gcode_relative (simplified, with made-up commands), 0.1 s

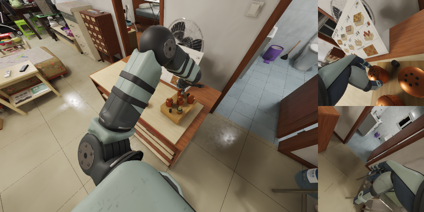R 345 -460 288, 1 0 -100, 100 -4 1, 81, tips 13 -10 103, 18 89 104, 3 90 105, -11 90 102. L 585 294 121, 0 1 -100, -70 -71 0, 25, tips 13 -13 104, 12 -64 105, 6 -37 56, -8 -34 50. Base. Head 43 52. Camera 109 51 617, 45 42 -79, 68 -73 0

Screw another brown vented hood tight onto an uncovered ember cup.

T2 G91 G1 X-0.3 Y-0.4 Z-0.6 A0.0 B0.2 C-11.8 S9.9
